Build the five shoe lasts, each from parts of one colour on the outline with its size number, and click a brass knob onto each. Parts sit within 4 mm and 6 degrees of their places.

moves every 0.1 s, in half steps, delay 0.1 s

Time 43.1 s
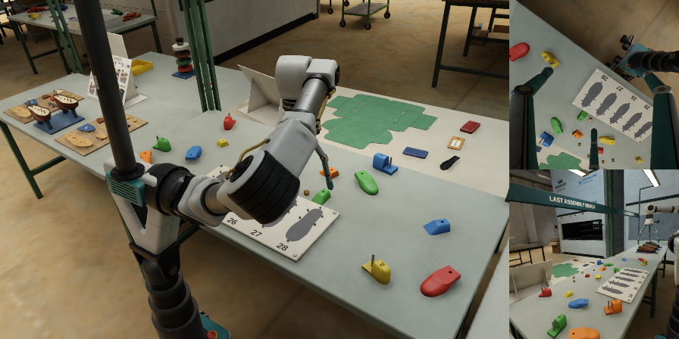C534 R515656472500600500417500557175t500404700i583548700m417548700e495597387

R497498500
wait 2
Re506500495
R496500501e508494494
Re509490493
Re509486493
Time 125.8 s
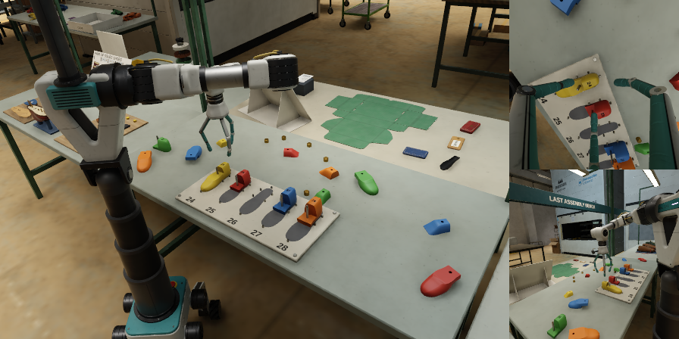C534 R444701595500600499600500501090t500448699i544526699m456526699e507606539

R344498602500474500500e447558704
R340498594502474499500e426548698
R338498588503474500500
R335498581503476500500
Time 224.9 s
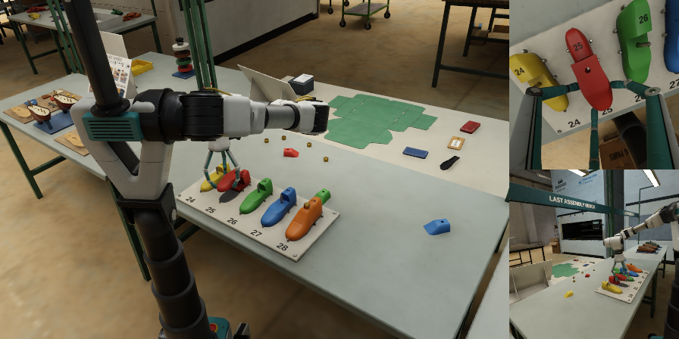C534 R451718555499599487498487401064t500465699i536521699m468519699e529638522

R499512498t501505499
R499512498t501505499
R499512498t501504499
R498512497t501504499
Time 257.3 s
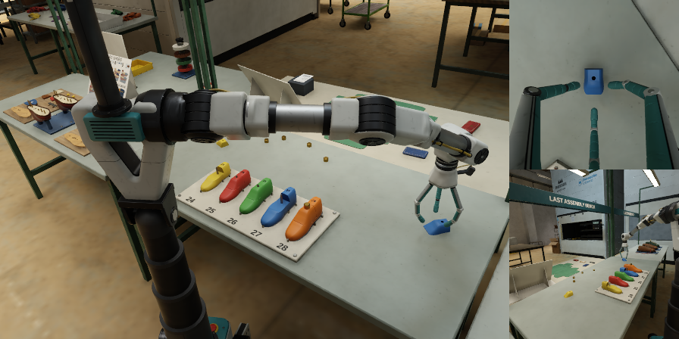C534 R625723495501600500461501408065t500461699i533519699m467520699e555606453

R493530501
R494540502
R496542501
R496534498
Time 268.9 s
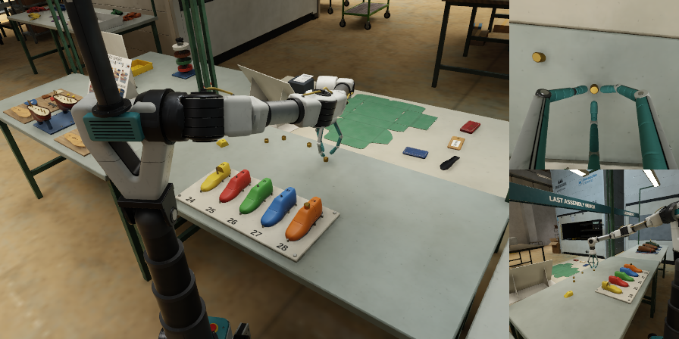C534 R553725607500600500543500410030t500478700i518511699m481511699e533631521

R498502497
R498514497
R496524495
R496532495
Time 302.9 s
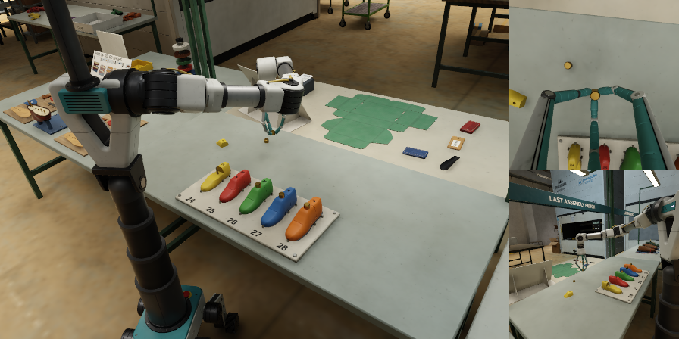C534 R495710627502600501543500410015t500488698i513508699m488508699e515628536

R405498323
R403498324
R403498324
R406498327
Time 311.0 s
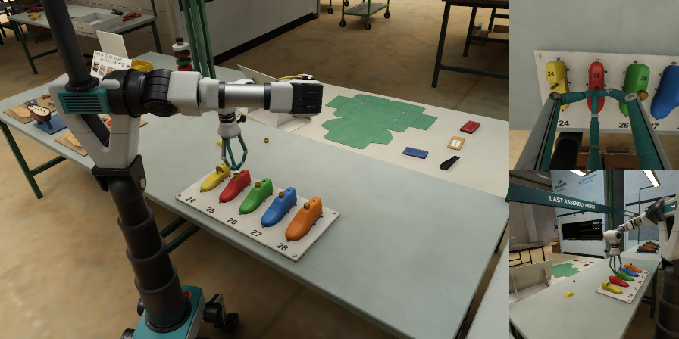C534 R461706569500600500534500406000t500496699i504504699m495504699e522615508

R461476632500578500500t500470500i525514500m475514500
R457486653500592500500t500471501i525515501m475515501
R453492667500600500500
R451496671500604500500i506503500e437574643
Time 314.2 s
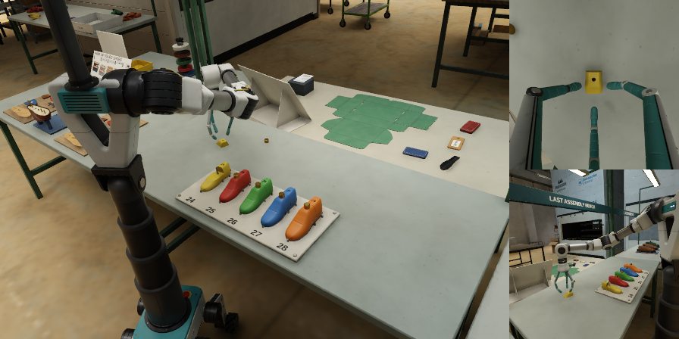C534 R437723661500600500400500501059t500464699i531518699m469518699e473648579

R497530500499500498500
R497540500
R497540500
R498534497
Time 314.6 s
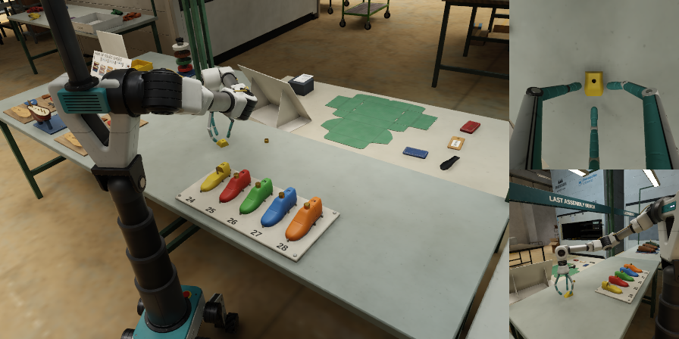C534 R437729662500600500400500501059t500464699i531518699m469518699e471650579

R498522497t500503500i498499500m502499500
Rt500508500i493496500m507496500
Rt500511500i490494500m510494500
Rt500503499i496498499m504498499
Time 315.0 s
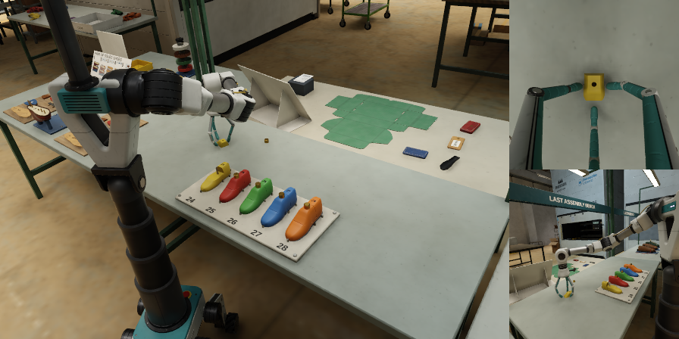C534 R437733661500600500400500501048t500470699i527515699m473516699e470651579

Rt500506498i492495498m507496498
hold
Rt500507499i493494498m506496499
Rt500507499i494493498
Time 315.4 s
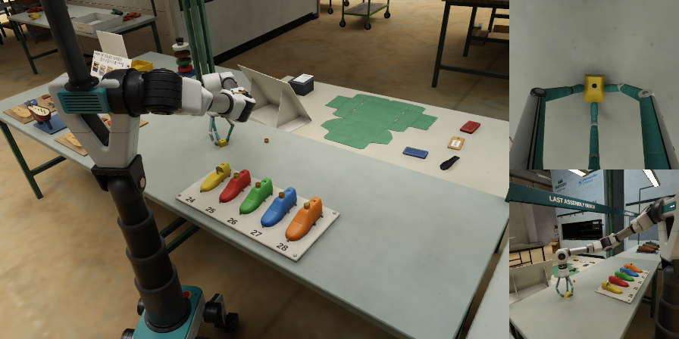C534 R437733661500600500400500501038t500473699i523515699m481511697e470651579

Ri494492498
R498488497i494491498
R498476494500496500500
R497446480500488500500
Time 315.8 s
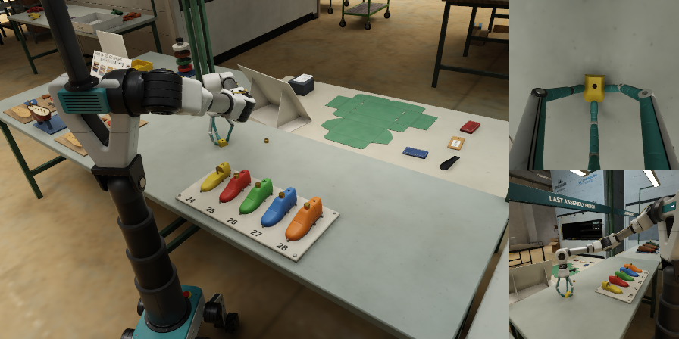C534 R437732661500600500400500500036t500473699i523515699m483510697e471650579

R498416458500474500500
R498392420500448500500
R500388383500424500500
R500410348498400501500
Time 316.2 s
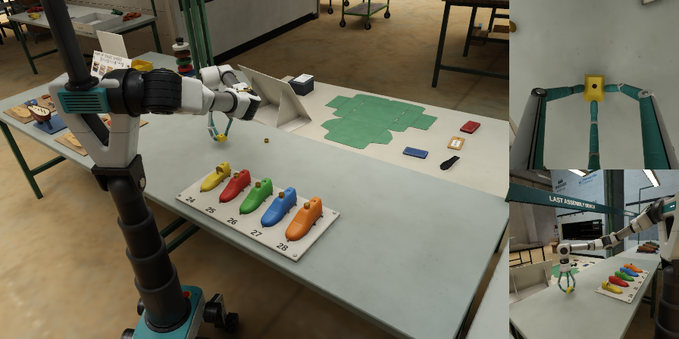C534 R437719654500600500402500482036t500473699i523515699m483510697e482647573

R500440325497386500500
R499470313497376500500
R498486309496374498500
R498494306497372500500i495490498
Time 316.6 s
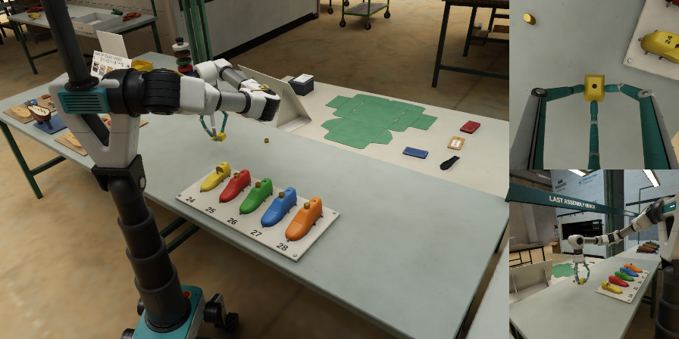C534 R437709626501600501431501427036t500473699i523515699m483510697e498643558

R497498307497374500500
R496498313497378500500
R497498324497386500500
R496500356497404500500
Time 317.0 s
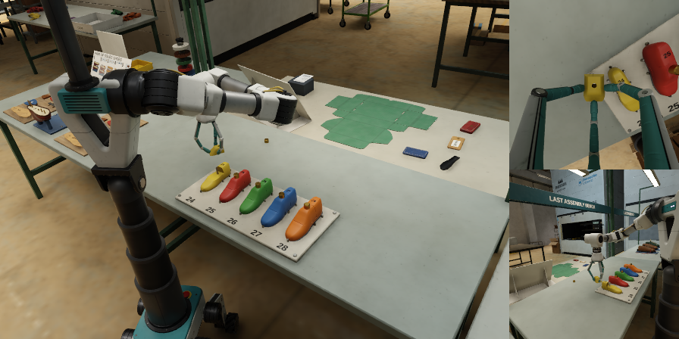C534 R437709596501600502495502400036t500473699i524514699m484509697e510638541

R498502390497426500500
R497504431497454500500
R497508464497476500500
R498508484
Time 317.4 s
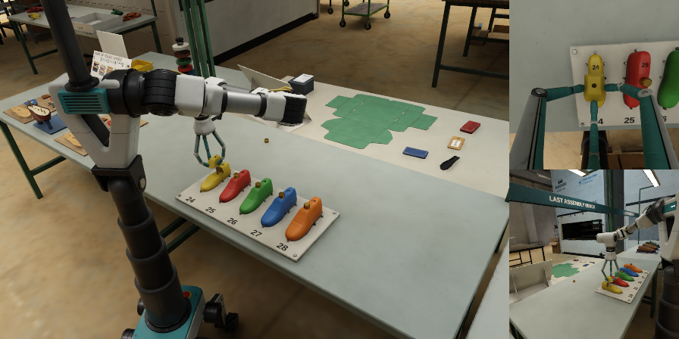C534 R437710578501600501535501406036t500473699i524514699m484509697e513635534

hold
hold
hold
hold
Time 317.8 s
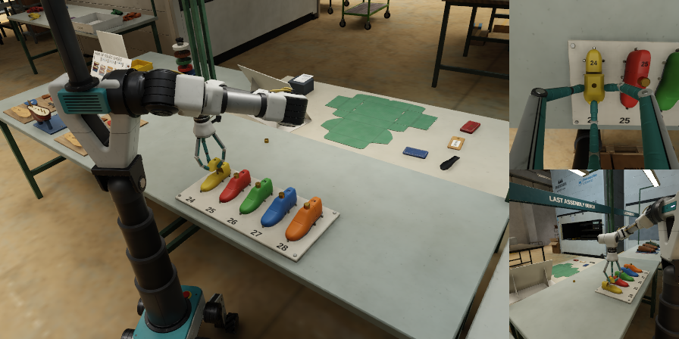C534 R437711577501600500537500407036t500473699i524514699m484509697e513635533

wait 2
R497500500500502500500
R497504500
R496510498
R496512498
R498512497
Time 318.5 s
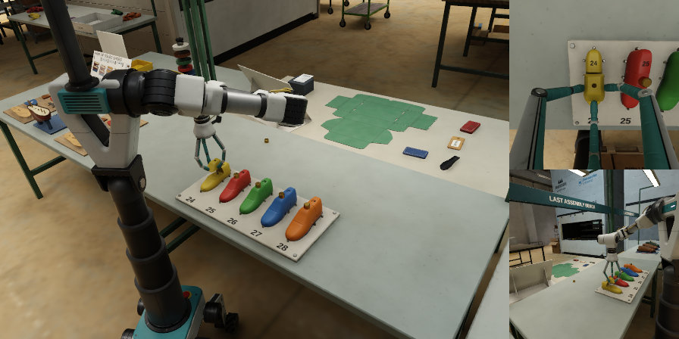C534 R437712577500600500537500407036t500473699i524514699m484509697e513635533

R499512498
R499512498
R499514498
R497512500
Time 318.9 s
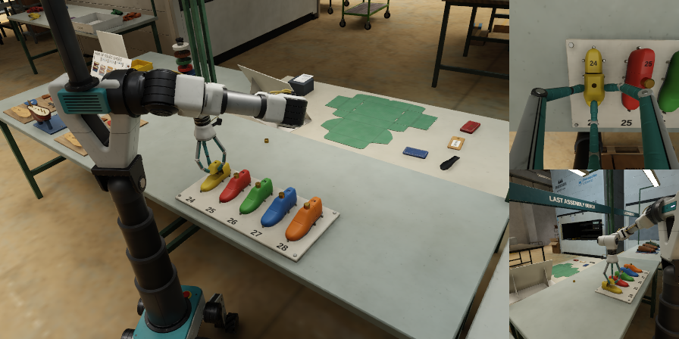C534 R437715577500600500536500407037t500473699i524514699m484509697e513636533

R496512498
R496512498
R496512498
R498514497
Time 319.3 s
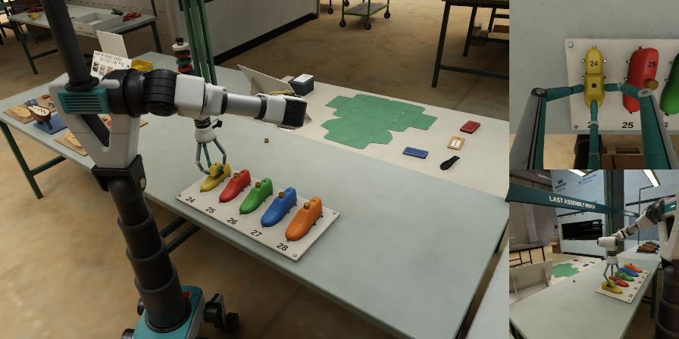C534 R437717577500600500536500407037t500473699i525514699m484509697e513637533

R499514498
R499514498
R499512498t500506499i492492498
R497512500
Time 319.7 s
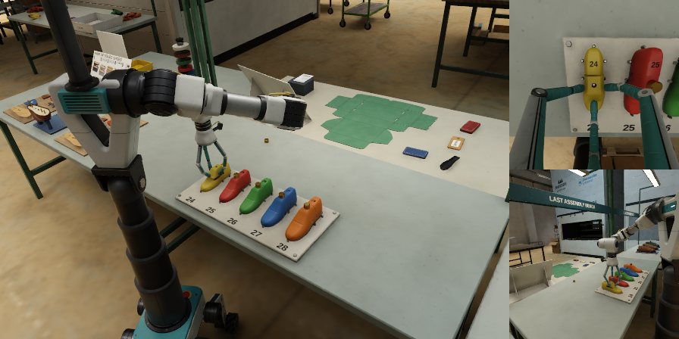C534 R437720577501600500536500407037t500473699i524514699m484509697e513638532

R497512500
R497512500
R496510498
R496508498
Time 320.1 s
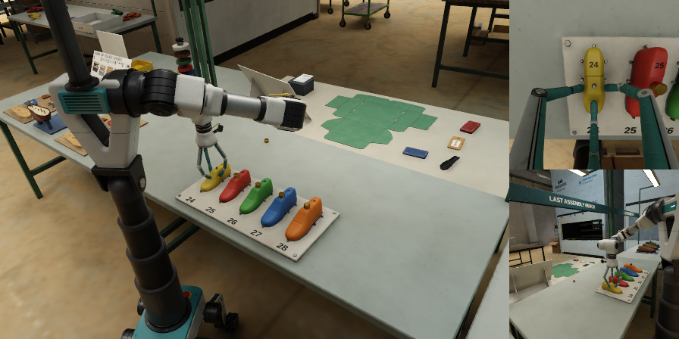C534 R437722577500600500537500407037t500473699i524514699m484509697e512639532

R498506497
R499498498
hold
hold
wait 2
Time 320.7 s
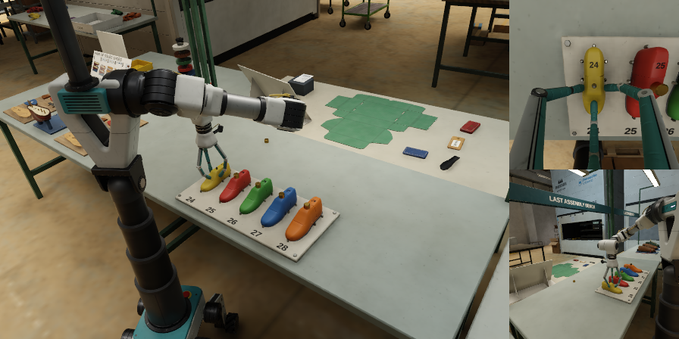C534 R437722577500600500536500407037t500472699i524514699m483509697e512639532

hold
Rt500504499i496495499
R496498498t500501500i500499500
Rt500499500i501500500m499501500
Rt500498500i501501500m498501500
Rt500498500i502501500m497502500
Rt500497500i502501500m497502500
Rt500497500i503501500m497502500
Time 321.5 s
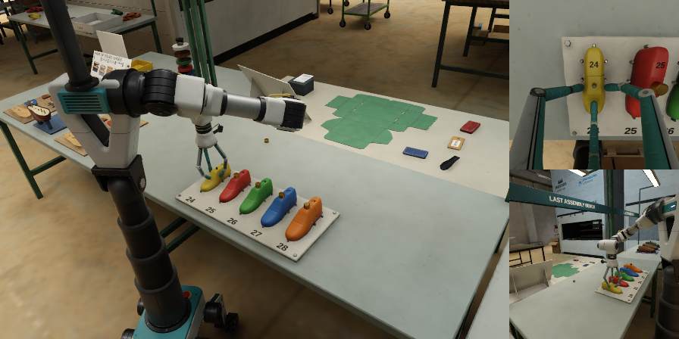C534 R437722577501600500536500407042t500470699i526516700m481511697e512639532

Rt500498500m494504501
Rm493504502
Rm494503502
R499494498
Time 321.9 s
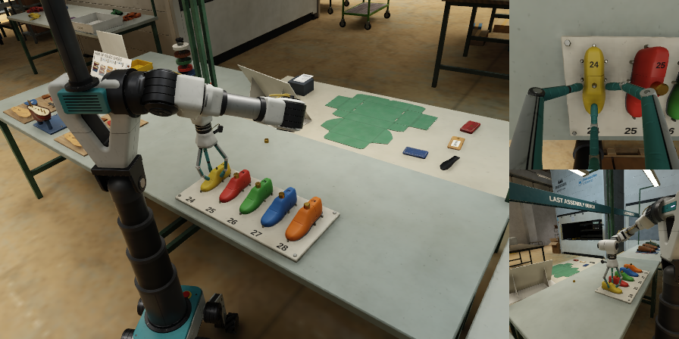C534 R437722577500600500536500407051t500468699i528516700m474515699e512639532

R499486498m498501500
R499470498m499501500
R498446501
R506434511t500505500i495497500m504498500
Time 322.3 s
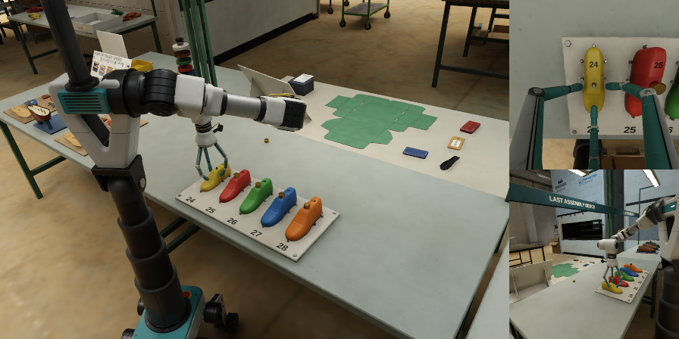C534 R437720577500600500536500407052t500468699i529517700m472516699e513638532

R518438529t500510500i491495500m509495500
R536456556500498500500t500503500i495497499m504498500
R559476588t500500501i499499500m500500501
R578488616500496500500t500503500i497498500m502498500
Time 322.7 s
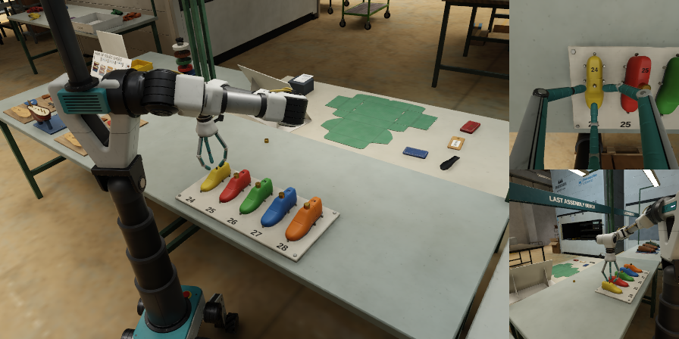C534 R441711583500600500537500407038t500474699i522513699m478513699e514634533

R592494637500496500500t500504499i496498499m504497499
R599498646500496500500t500502500i499500500m502499500
R603498651500496500500t500501500i499499500m502499500
R604498652502496499500t500505499i494496499m506497499
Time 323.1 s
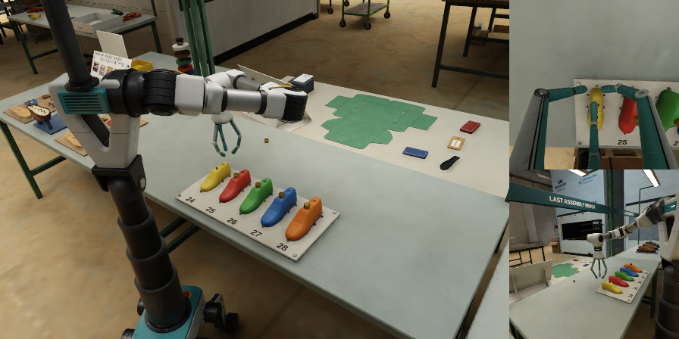C534 R456710605500600499539499408033t500477699i520511699m480512699e513633539

R604496652502496499500t500501500i499499500m501499500
R604498652502496499500
R603504651502496499500t500498501i503502501
R598520642502496499500
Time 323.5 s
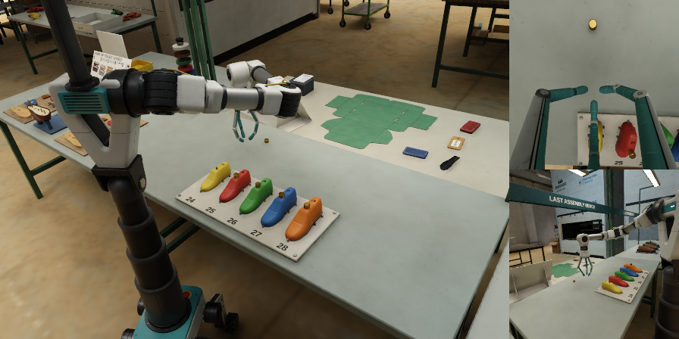C534 R474710631499600499541499409030t500478699i518510699m482510699e507633551

R586538626503496498500
R569556601503496498500
R547564570
R528560539
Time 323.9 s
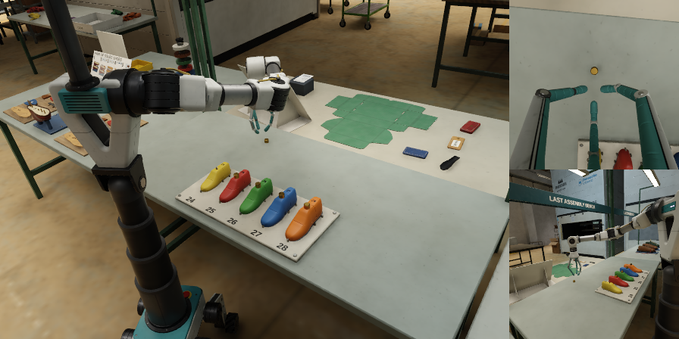C534 R488717651499600499543499410031t500478700i519511699m481510699e498635564

R512544516
R504526505
hold
hold
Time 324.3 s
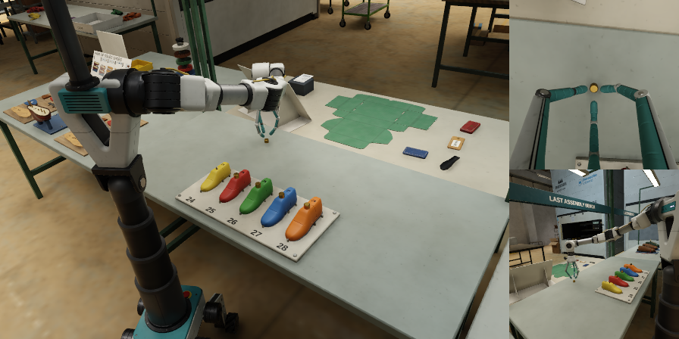C534 R491724655500600499543500410031t500478700i519511699m481510699e495637567

hold
hold
hold
R498500497
R496504498
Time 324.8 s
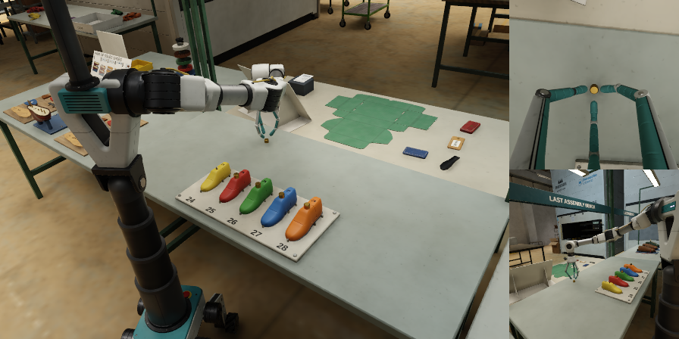C534 R491725655500600500543500410031t500478700i519511699m481510699e495637567

R496514498
R496524498
R498532497
R499532498
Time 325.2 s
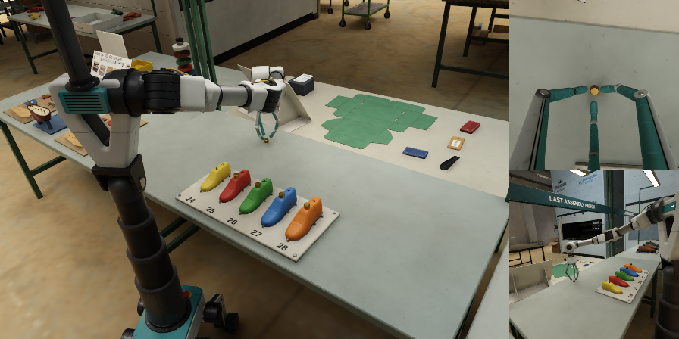C534 R491729655500600500543500410031t500478700i519511699m481510699e494638567

R499524498
R498516497t500503500i498499500m502499500
Rt500505500i496498500m504498500
Rt500505500
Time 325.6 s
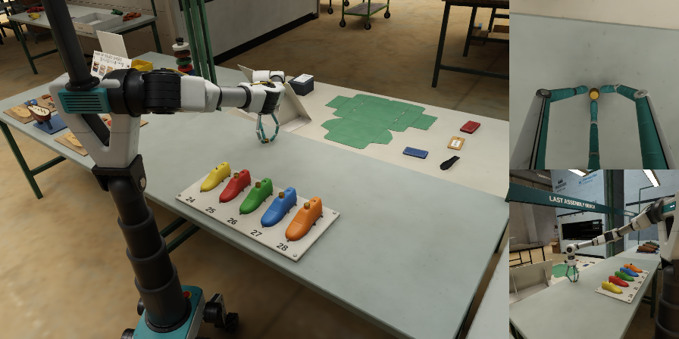C534 R491732655500600500543500410026t500481700i517510699m483510699e493640567

Rt500505500i496498500m504498500
Rt500505500i496498500m504498500
Rt500505500i496498500m504498500
Rt500501500i499499500m501500500
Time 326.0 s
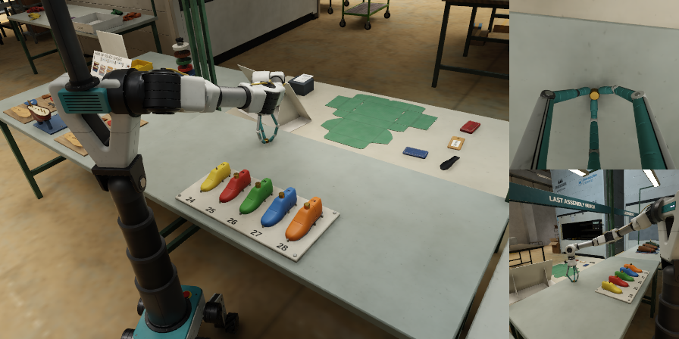C534 R491732655500600500543500410018t500486700i514509700m486508700e493640567

Rt500506498i492495497m507496497
Rt500512495i485490494m514491494
Rt500516494i480488492m519489492
Ri481488491
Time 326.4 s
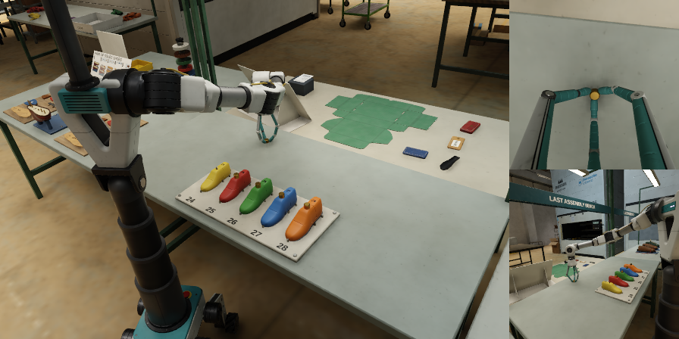C534 R491733655500600500543500410015t500487699i513509700m488507699e493640567

Rt500514495
hold
R496488498i482487492
R495474494
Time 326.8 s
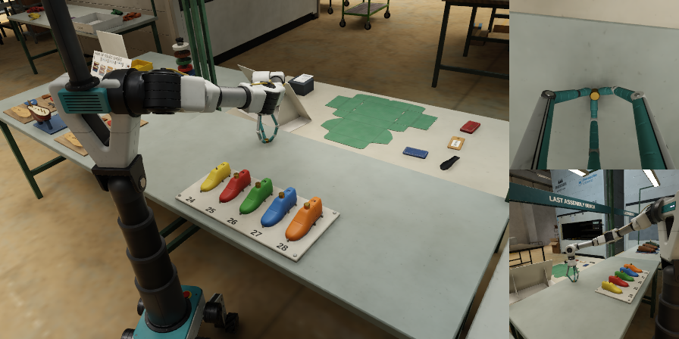C534 R491732655500600500543500410015t500487699i512508699m488507699e493640567

R486442483
R475412461
R452392429
R429392396
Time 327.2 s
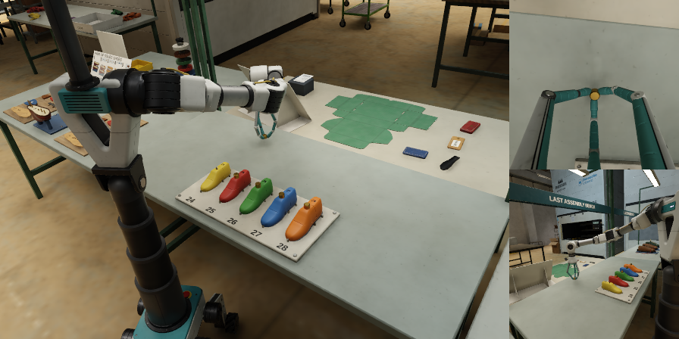C534 R488721650500600500543500410015t500487699i512508699m488507699e499636562

R409418368
R397448349
R390474340
R387488337
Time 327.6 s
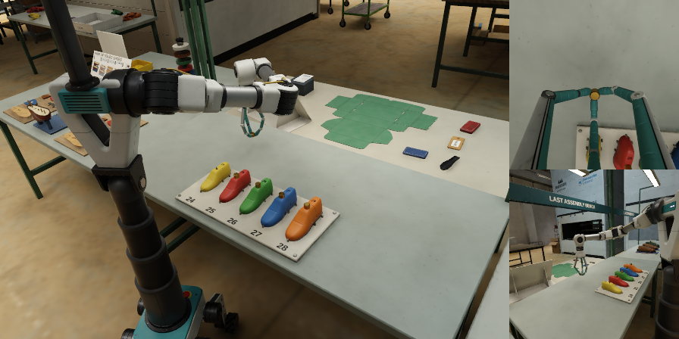C534 R472710628501600501544501410015t500487699i512508699m488507699e509633547

R386496335
R386498335i483486492m519491492
R390498340
R396498348
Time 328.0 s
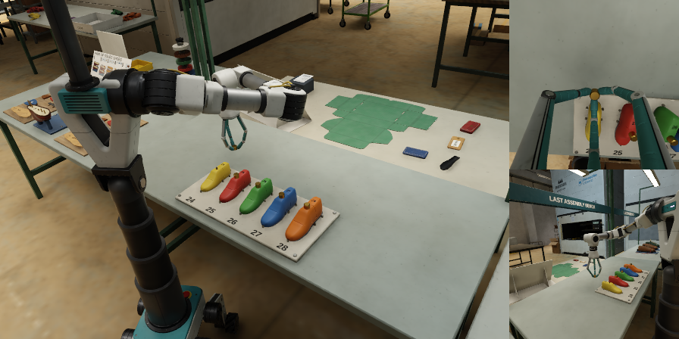C534 R454710601501600501543500410015t500487699i513508699m489507698e514632536

R413500373
R432502403i481488492m517490493e505500483
R456506438
R474508467
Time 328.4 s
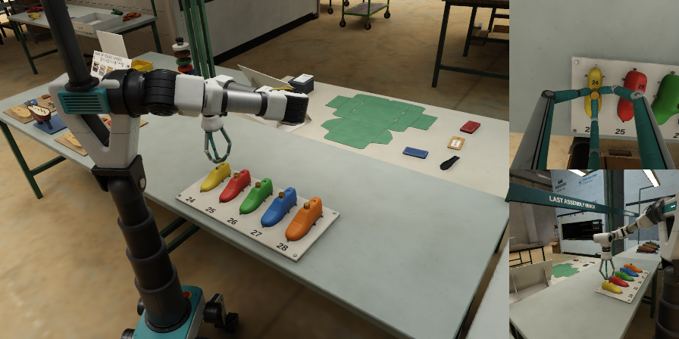C534 R442711584500600500543500410015t500487699i513508699m489508698e514633533

R488508484
hold
R498502497
hold
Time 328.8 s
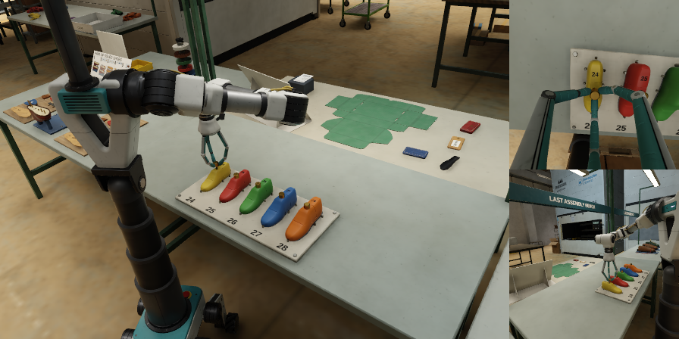C534 R441712582500600500543500410015t500487699i513508699m489507698e514634533

hold
R497498500
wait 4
R496498501
R496500501
R496504501i480488491m516490493
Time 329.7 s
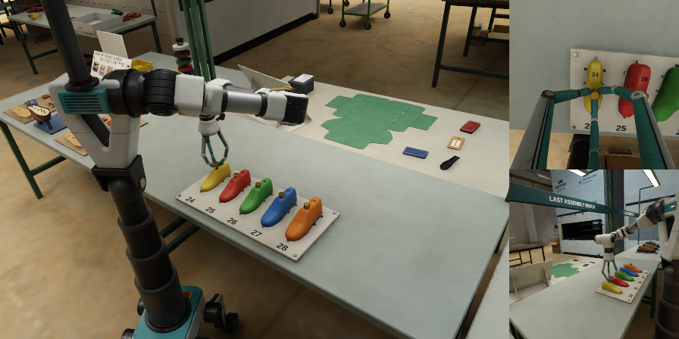C534 R441712582500600500543500410015t500487699i513508699m489507698e514634533

R496508501
R496510498
R496512498
R498512497
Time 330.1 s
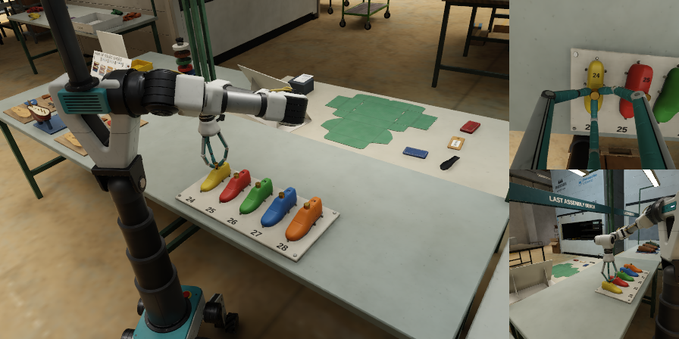C534 R441714582500600500543500410015t500487699i513508699m488507698e514635533

R499512498
R499510498
R497508500
R496508498
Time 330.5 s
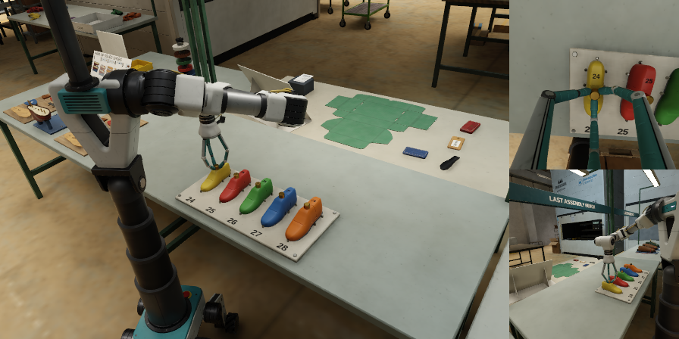C534 R441716582500600500543500410015t500487699i513508699m488507698e513635533

R497498500
hold
hold
hold
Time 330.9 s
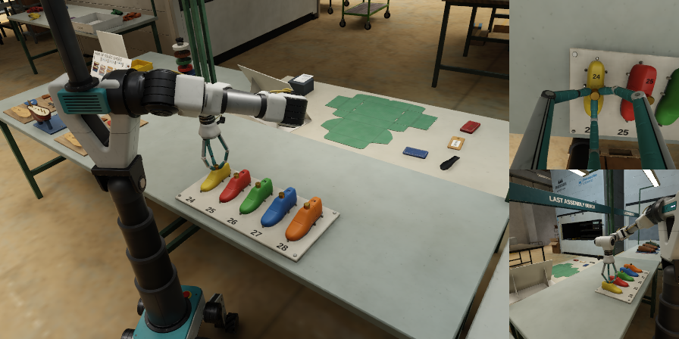C534 R441716582500600500543500410015t500488699i512509699m488507698e513635533

R498498497
Rt501513496i482486492m518491494
Rt500511496i484488493m515492494
Rt500505499i493495498m506497498
Rt500500499i500501500m499500500
Rt500499500i501501500m499501500
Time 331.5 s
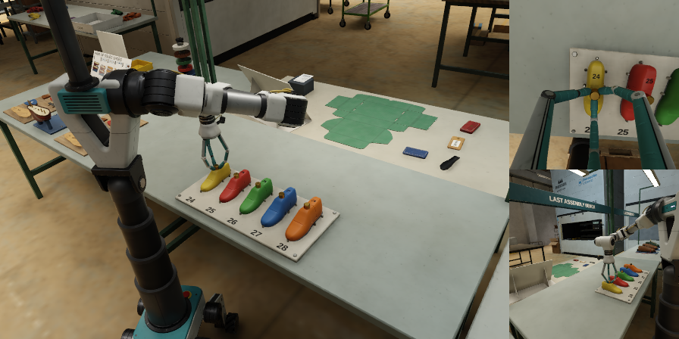C534 R441716582500600500543500410016t500487699i513509699m488507699e513635533

Rt500499500i501501500m499501500
Rt500498500i501501500m498501500
Ri501501500
hold
Rt500498500i501500500
R497494500t500497500i501499500
R497490500m499501500
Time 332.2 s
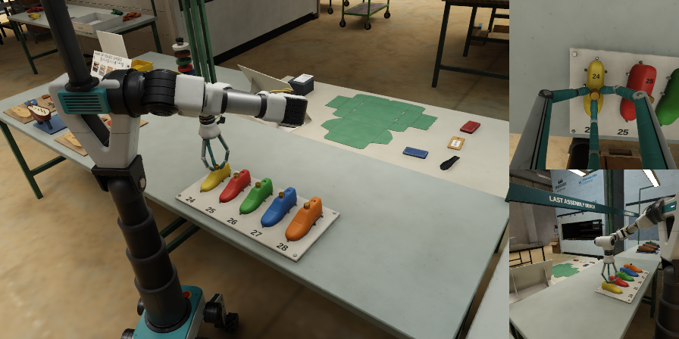C534 R441716582500600500543500410023t500483699i516510699m485509699e513635533

R497486500
R498484497
R498484497
R498484497i499499500
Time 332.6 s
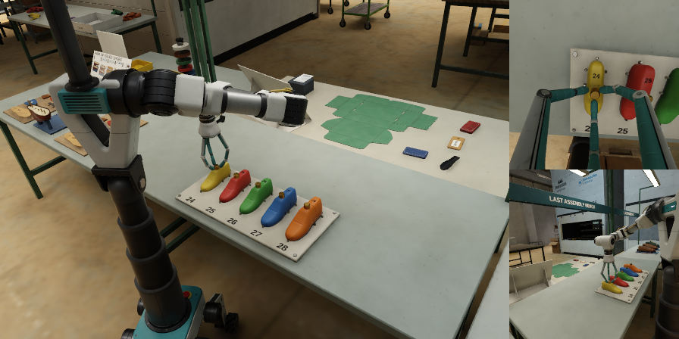C534 R441714582500600500543500410025t500481699i516510699m484510699e514635533

R499484498t500503500i496497500m503498500
R499484498
R499488498t500503500i496498500
Rt500503500i496498500m503498500
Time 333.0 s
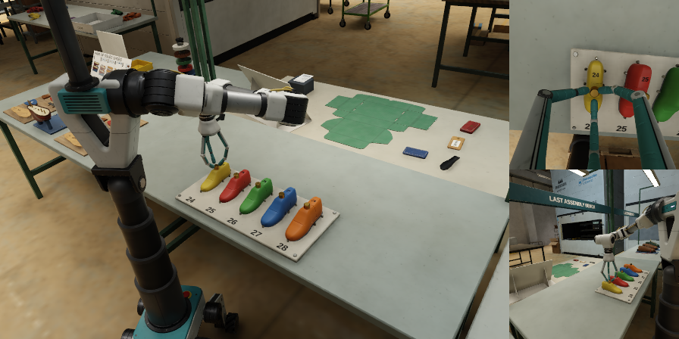C534 R441712582500600500543500410018t500484699i513507699m486508699e514634533

R499500498t500503500i496498500m503498500
R499506498t500503500i496498500m503498500
R499510498t500503501i496498500m503498501
R496512498t500503500i496498500m503498500
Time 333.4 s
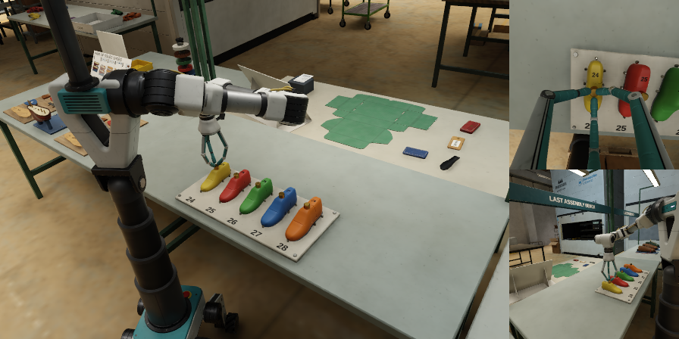C534 R441712582500600500543500410010t500487699i508505699m490506699e514634533

R496516498t500504500m499500500
R496520498t500505500i497498501m500501500
R496524498t500500501
R496528498500500500500t500499500
